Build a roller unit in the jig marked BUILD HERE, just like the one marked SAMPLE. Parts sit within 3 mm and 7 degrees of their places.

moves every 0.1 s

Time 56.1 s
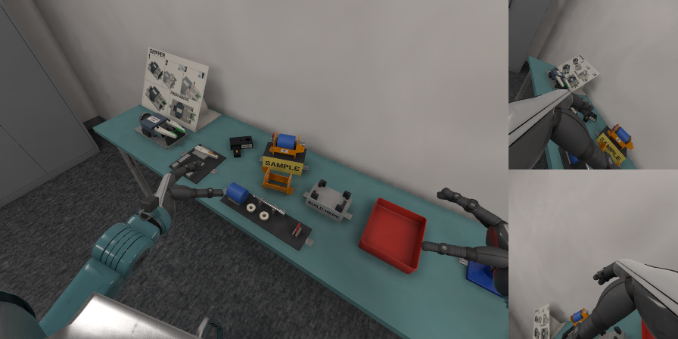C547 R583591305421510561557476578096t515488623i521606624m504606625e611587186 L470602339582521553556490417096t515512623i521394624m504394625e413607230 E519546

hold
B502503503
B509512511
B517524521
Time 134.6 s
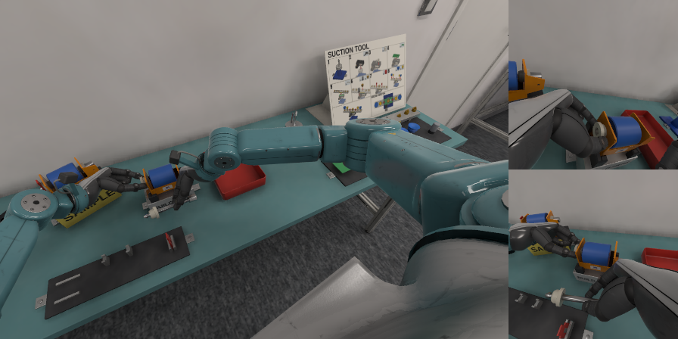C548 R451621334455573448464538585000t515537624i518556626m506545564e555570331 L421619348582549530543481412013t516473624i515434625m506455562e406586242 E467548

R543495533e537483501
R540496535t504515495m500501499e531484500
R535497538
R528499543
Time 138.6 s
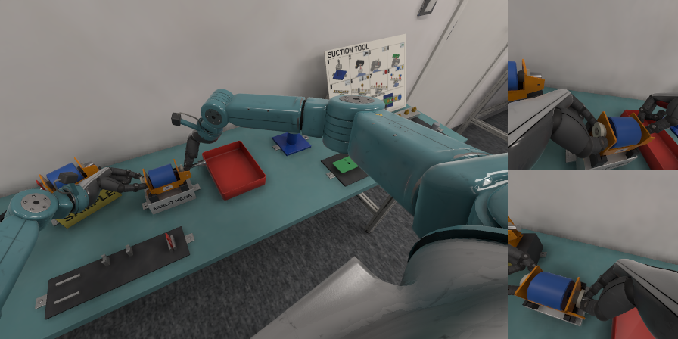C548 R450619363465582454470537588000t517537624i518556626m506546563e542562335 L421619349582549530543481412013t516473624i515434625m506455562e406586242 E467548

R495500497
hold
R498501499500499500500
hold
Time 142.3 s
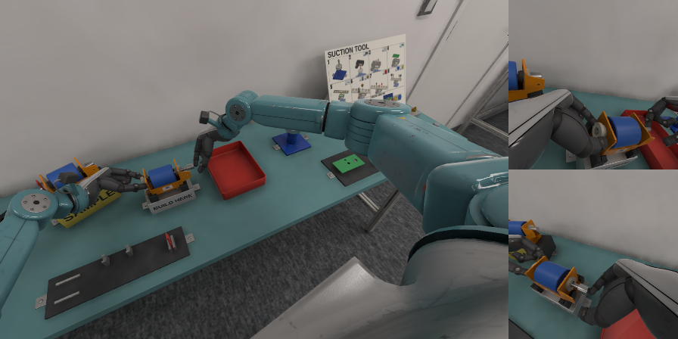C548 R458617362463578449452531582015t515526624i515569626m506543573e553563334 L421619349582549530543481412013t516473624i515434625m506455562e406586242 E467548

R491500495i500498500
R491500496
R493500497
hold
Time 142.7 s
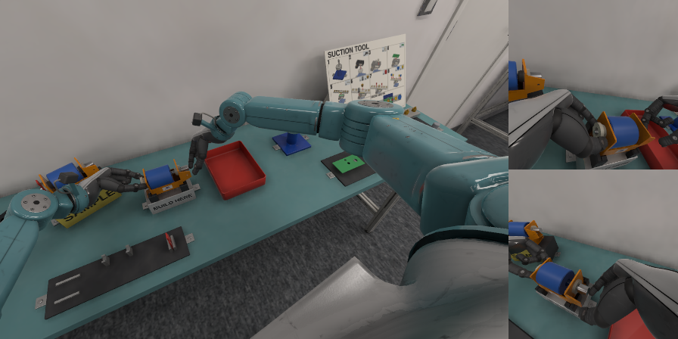C548 R455617360463578449452531582014t515526624i515567626m506543573e551564334 L421619349582549530543481412013t516473624i515434625m506455562e406586242 E467548

R497500498
hold
hold
hold
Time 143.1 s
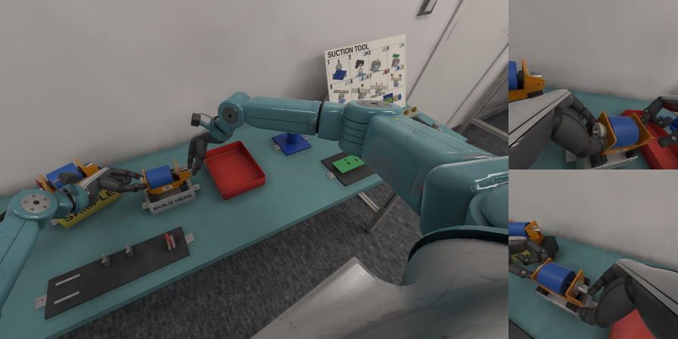C548 R455617358463578449451531582014t515526624i515567625m506543573e552563333 L423619347582549530544481412013t515473624i515434625m506455562e408586240 E467548

hold
Ri500501499
hold
Ri500501500
Rm500500501
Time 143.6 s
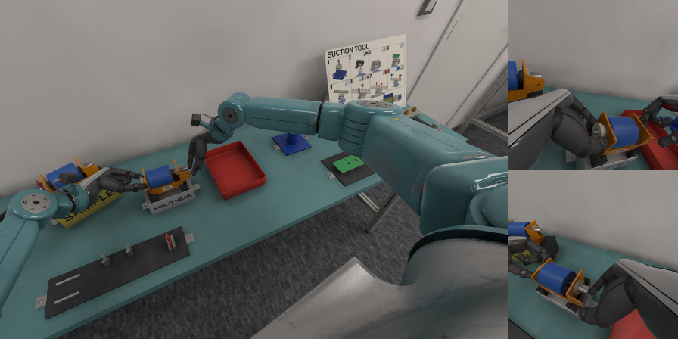C548 R454617360463578449452531582014t515526624i515568625m506543574e550564334 L421619349582549530543481412013t515473624i515434625m506455562e406586242 E467548

hold
hold
hold
hold
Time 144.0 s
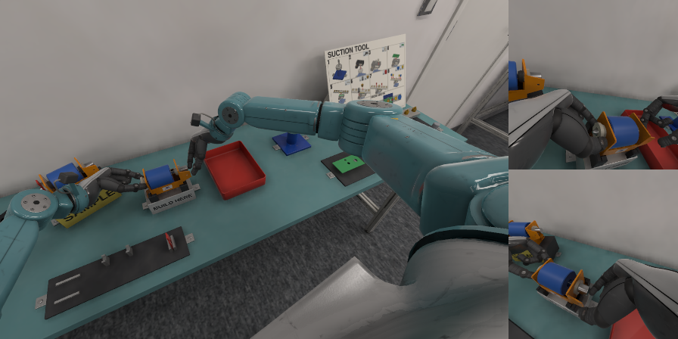C548 R454617360463578449452531582014t515526624i515568625m506543574e550564334 L421619349582549530543481412013t515473624i515434625m506455562e406586242 E467548

hold
hold
Ri500500501
hold
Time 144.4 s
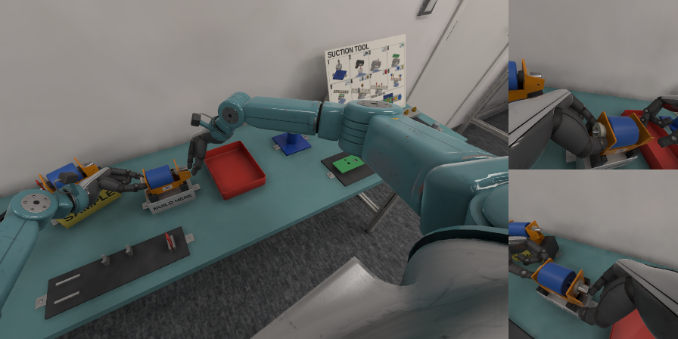C548 R454617360463578449452531582014t515526624i515568625m506543574e550564334 L421619349582549530543481412013t515473624i515434625m506455562e406586242 E467548

hold
Lt502490498i502510497
Lt501496499i501504499
Lt500501500i500499500
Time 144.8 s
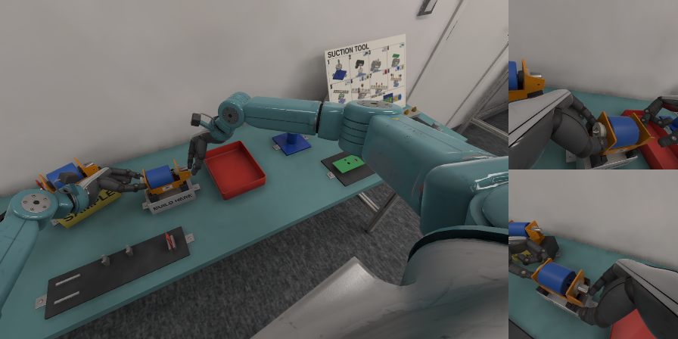C548 R454617360463578449452531582014t515526624i515567626m506543574e550564334 L421619349582549530543481412014t515473624i516434625m506455562e406586242 E467548

Lt500501500
Ri501501499 Lt500502500i500499500
Lt501502500i500498500
Lt501503500i500497500
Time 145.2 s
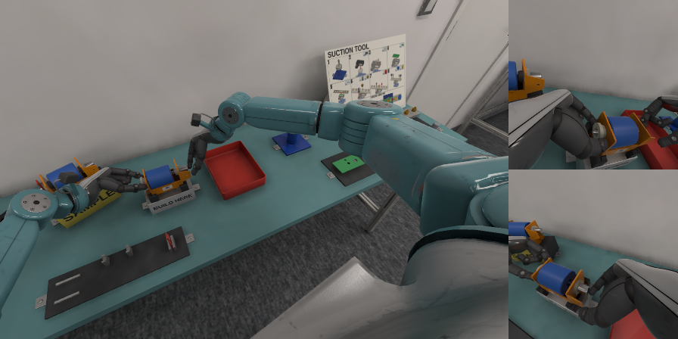C548 R455617358464578449451531582015t515526624i515568625m506543575e552563333 L423619347582549530544481412017t515475624i515432625m506455562e408586240 E467548

hold
Lt501503500
hold
Li500499500
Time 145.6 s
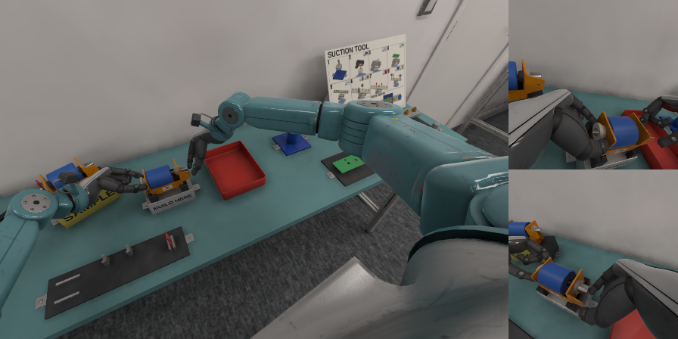C548 R455617358464578449451531582015t515526624i515568625m506543575e552563333 L423619347582549530544481412020t515477624i515430625m506455562e408586240 E467548

Ri500500501 L499500499
L496500498
L494500498
R500500500i500499500 L492500497t500499500m500501505
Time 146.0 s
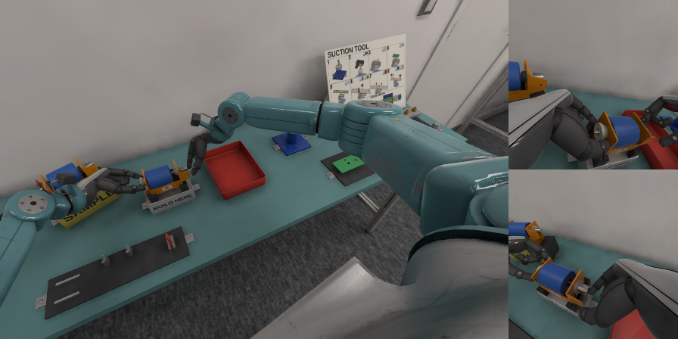C548 R455617358463578449451531582015t515526624i515568626m506543575e551563333 L421619346582549530544481412021t516478624i515429625m506455562e407586239 E467548

L493500497m500502507
L495500498m500501509
L498500499m500500506
Lm500500502
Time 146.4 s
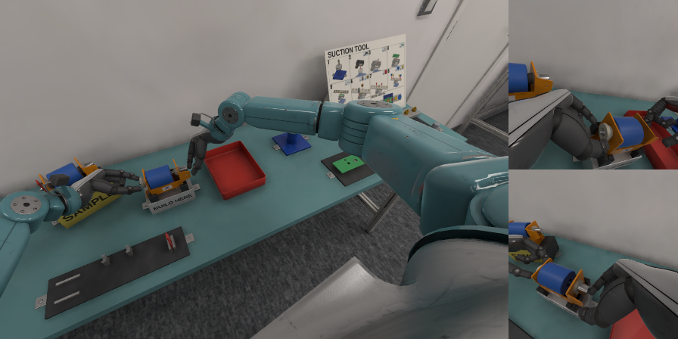C548 R454617360463578449452531582015t515526624i515568626m506543575e550564334 L418619347582549530544481412020t516477624i515429625m506457572e405586241 E467548

Lm500500502
hold
Ri499499499 Lm500499502
hold
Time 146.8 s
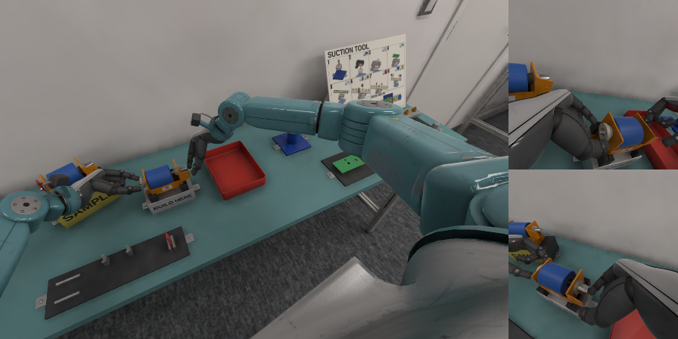C548 R454617360463578449452531582014t515526624i515568625m506543575e550564334 L418619347582549530544481412020t516477624i515428625m506457574e405586241 E467548

hold
hold
Ri500501500
hold
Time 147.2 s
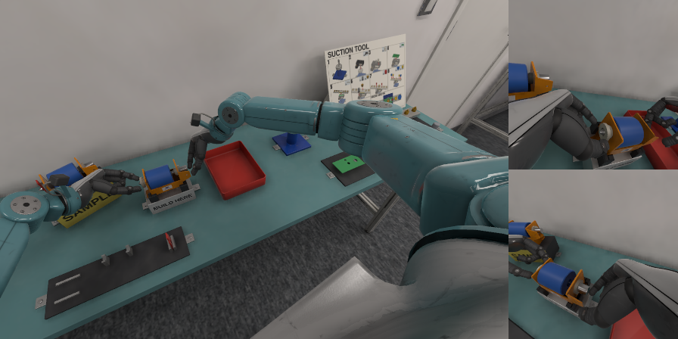C548 R454617360463578449452531582014t515526624i515567625m506543575e550564334 L418619347582549530544481412020t516477624i515428625m506456574e405586241 E467548

hold
Lt499496500i500504500
Lt499491500i500510500
Lt500498500i500503500
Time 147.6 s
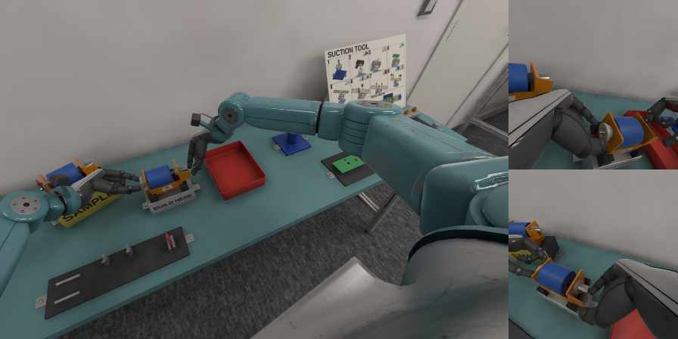C548 R454617360463578449452531582015t515526624i515568625m506543575e550564334 L418619347582549530544481412014t515474624i515433625m506456574e405586241 E467548

Li500501500
Lt500497500i500503500
Lt500497500
Lt500496500
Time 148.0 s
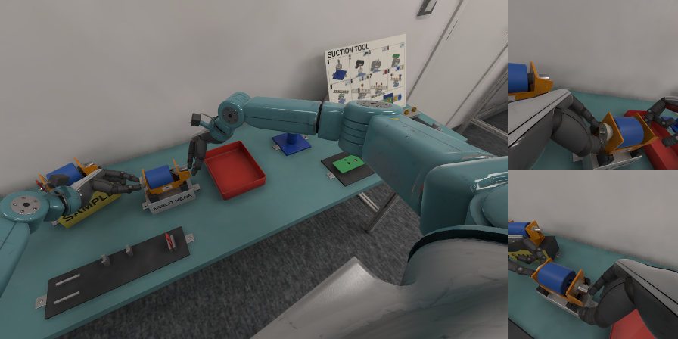C548 R454617360463578449452531582015t515526624i515568625m506543575e550564334 L418619347582549530544481412009t515470624i515437625m506456574e405586241 E467548

Li500503500
Lt500494499i501507498m500500498
Lt500501500i500501500m499500500
Lt500500501i500498500m500500501
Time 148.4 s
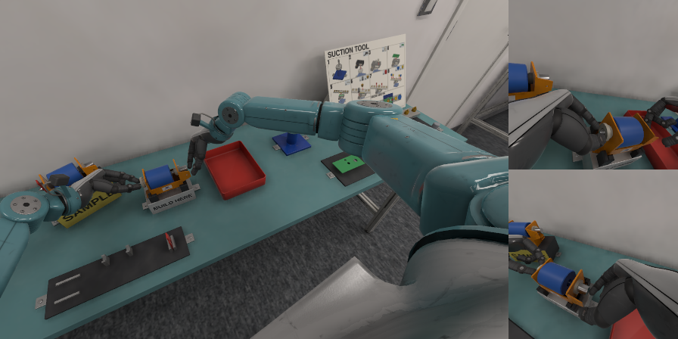C548 R454617360463578449452531582015t515526624i515568625m506543575e550564334 L418619347582549530544481412005t515468624i516441625m506456574e405586241 E467548

Lt500501501m500500501
hold
hold
L501500500
L502501500
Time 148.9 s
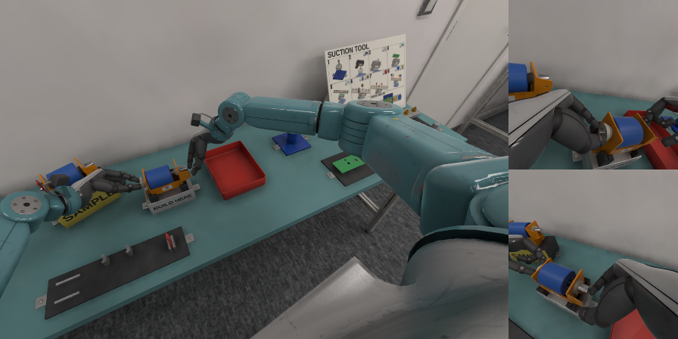C548 R454617360463578449452531582015t515526624i515568625m506543575e550564334 L418619347582549530544481412006t515468625i516439625m506456574e405586241 E467548

L503501501
L504500502499501500500
L504500502
L505501502
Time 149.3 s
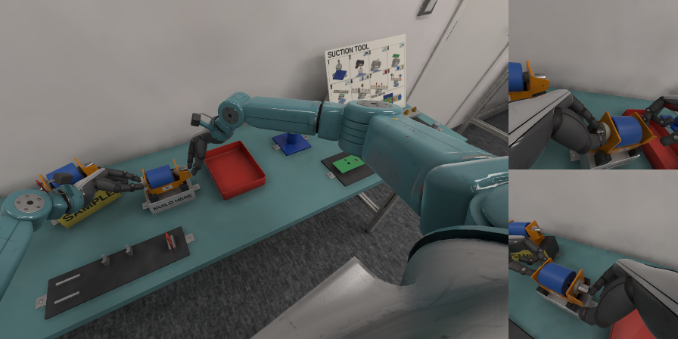C548 R454617360463578449452531582015t515526624i515568625m506543575e550564334 L419619348582549529543480412006t515468625i516439625m506456574e405586241 E467548

Ri500500501 L505501502i499499501
L504501502
L503500501
hold
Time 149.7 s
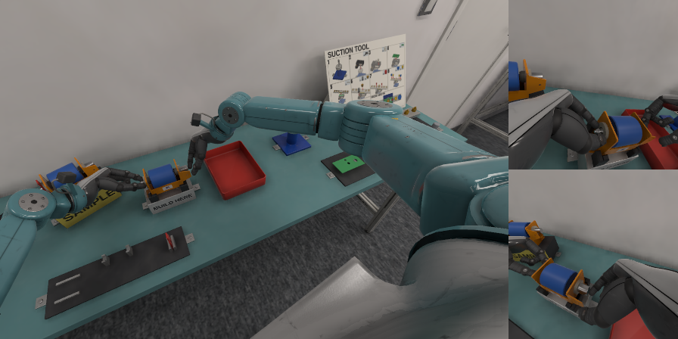C548 R454617360463578449452531582014t515526624i515568626m506543574e550564335 L420619348582549529543480412006t515468625i515438626m506456574e406586242 E467548

hold
Lt500502500i500498500
Ri501500500 Lt500508499i500492499
R500500500 L501501500t500509499i500491499
Li499491500
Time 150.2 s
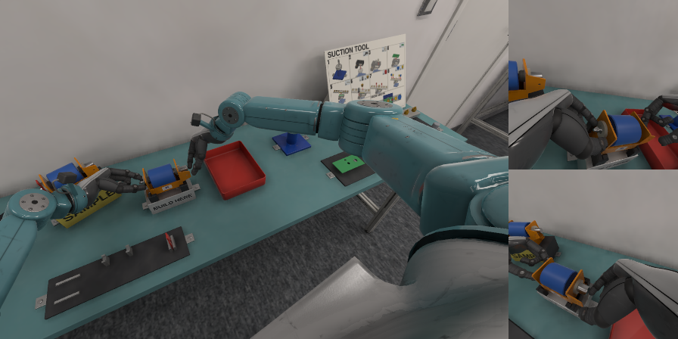C548 R454617360463578449452531582014t515526624i515568626m506543574e550564335 L421619348582549529543480412014t515474624i515433625m506456574e406586242 E467548

L499500500t500502500
R503498501 L496498498t500499501i500500501
R507497503 L492497496500500501500i500503500
R514494505503501501500 L491496491499500503500
